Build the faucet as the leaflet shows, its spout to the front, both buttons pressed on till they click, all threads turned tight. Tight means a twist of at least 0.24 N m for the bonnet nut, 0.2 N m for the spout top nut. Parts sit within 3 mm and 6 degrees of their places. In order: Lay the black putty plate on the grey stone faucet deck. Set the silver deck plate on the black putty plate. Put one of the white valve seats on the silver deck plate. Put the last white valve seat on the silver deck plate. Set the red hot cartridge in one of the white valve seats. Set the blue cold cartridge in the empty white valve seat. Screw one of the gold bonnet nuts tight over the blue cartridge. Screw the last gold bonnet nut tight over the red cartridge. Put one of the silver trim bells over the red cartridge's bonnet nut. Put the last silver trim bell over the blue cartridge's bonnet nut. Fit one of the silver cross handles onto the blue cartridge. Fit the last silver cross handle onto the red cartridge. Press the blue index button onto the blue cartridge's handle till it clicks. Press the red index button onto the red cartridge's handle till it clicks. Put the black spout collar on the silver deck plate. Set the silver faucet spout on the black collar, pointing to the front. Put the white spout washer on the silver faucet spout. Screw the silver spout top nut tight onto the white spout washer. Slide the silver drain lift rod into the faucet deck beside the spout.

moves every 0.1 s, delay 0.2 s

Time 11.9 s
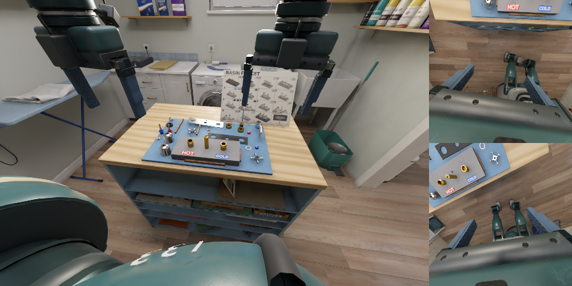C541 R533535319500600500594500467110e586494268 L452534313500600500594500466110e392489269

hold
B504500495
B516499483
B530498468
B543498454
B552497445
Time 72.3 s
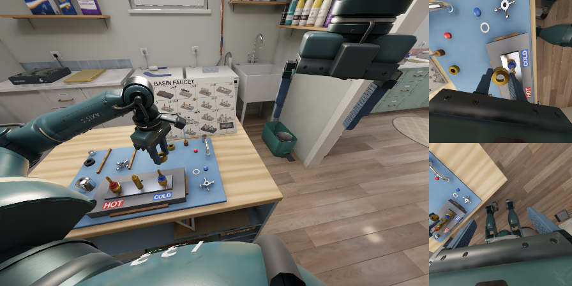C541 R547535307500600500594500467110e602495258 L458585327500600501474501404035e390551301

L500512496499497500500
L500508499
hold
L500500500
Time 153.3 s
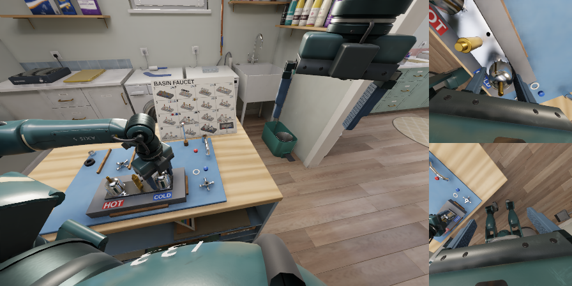C541 R547535307500600500594500467110e602495258 L456605321500600500557500582059e385542297

L501485500
L503472500e501491502
Re500498500 L506463501e504488505
L516469502500499500500
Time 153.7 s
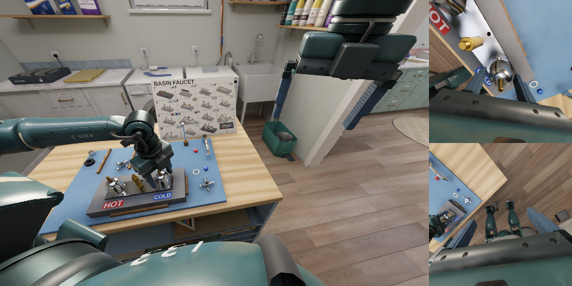C541 R547535307500600500594500467110e602495258 L456602321501600500557500582059e385541297

L527481502500497500500
L538500504500496500500
L546517505500495500500
L550527504499495500500e546506537
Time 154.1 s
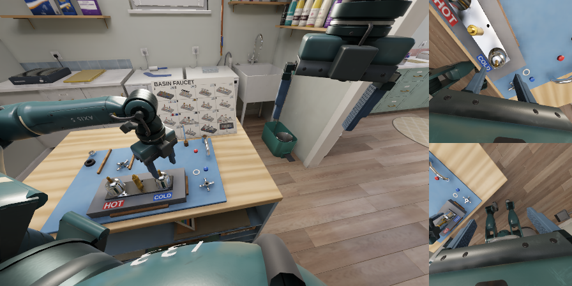C541 R547536307500600500594500467110e602495258 L463590321501600500556499583059e390537303

L550529504500496500500e547506534
L543528504501496500500
L534527503500496499500
L520522502500498499500
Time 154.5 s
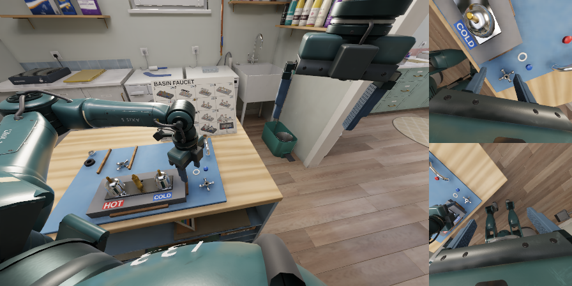C541 R547536307500600500594500467110e601495258 L484599323500600499550501587059e409539319

L508517501
L501509500
hold
hold
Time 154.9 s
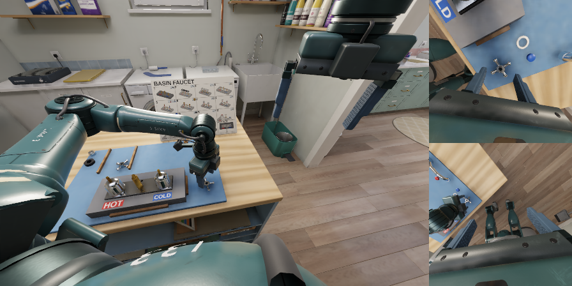C541 R547535307500600500594500467110e601495258 L494609324500600499547500588059e419544323

hold
hold
L500508500
L500516500
L500520500
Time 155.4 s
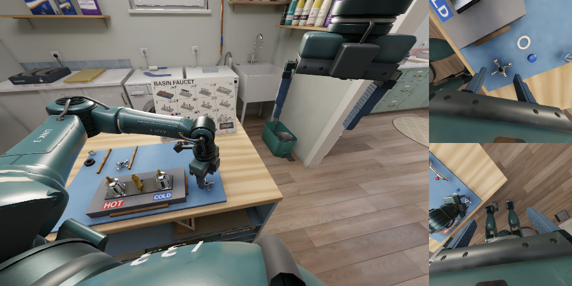C541 R547535307500600500594500467110e601495258 L494610324500600500547500588059e419544323

L500518500
L500511500
hold
hold
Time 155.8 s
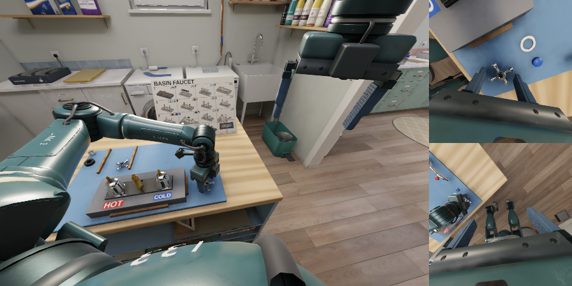C541 R547535307500600500594500467110e601495258 L494617324500600499547500588059e420548323

L500499500500501500463
hold
hold
hold
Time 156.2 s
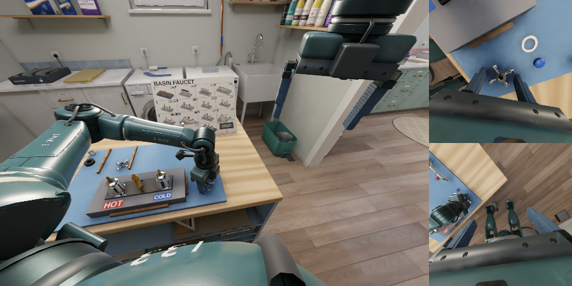C541 R547535307500600500594500467110e601495258 L494618324501600499547500588059e420548323

hold
hold
hold
hold
